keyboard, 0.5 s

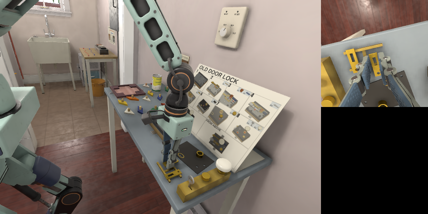R 62 400 401, 0 100 0, -51 0 86, 17. Base. Camera 429, 4 46 89, 100 -9 0

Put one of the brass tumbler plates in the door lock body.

> a9 r35 w70 e28 x17
